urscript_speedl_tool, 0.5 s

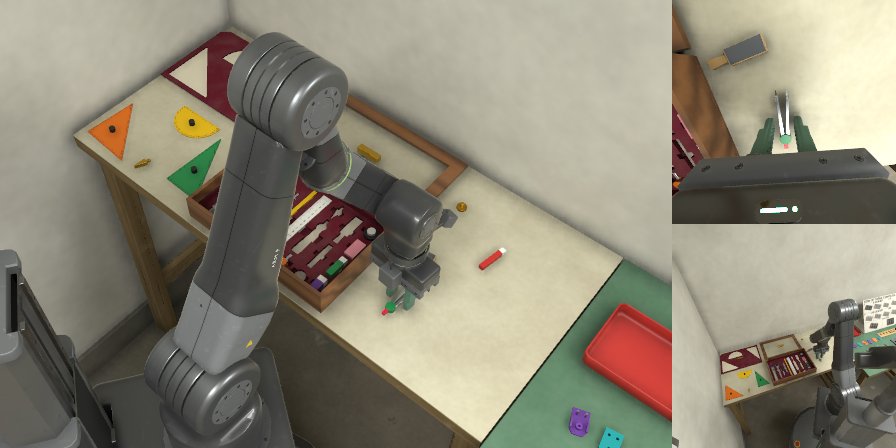R 115 1133 716, 0 100 -1, 70 0 -71, 27. Base. Camera 1148, 0 79 61, 100 0 0

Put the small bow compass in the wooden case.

speedl(in_tool([0.000, 0.000, 0.000, 0.00, 0.00, 0.00]), a=5)
rq_move(255)
set_base([0.000, 0.000, 0.000])
